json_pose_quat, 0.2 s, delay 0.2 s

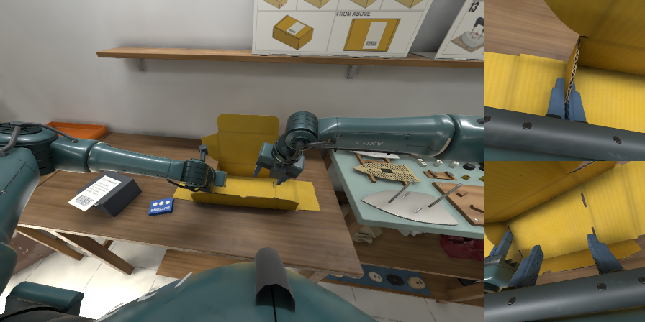R 454 -22 109, 25 22 -94, -10 -96 -25, 65. L 496 161 18, 60 -3 -80, -3 -100 1, 2. Base. Head 8 42. Camera 110 11 477, 74 10 -67, 14 -99 0
{"right": {"position": [0.454, -0.022, 0.109], "rotation": [0.118, -0.984, 0.065, -0.119], "gripper": 0.065}, "left": {"position": [0.496, 0.161, 0.018], "rotation": [0.009, 0.948, -0.013, 0.319], "gripper": 0.002}, "base": [0.000, 0.000, 0.000], "head": [0.138, 0.734]}

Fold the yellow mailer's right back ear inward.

{"right": {"position": [0.480, -0.071, 0.105], "rotation": [0.163, -0.930, 0.328, -0.035], "gripper": 0.100}, "left": {"position": [0.493, 0.164, 0.000], "rotation": [0.005, 0.952, -0.012, 0.307], "gripper": 0.000}}
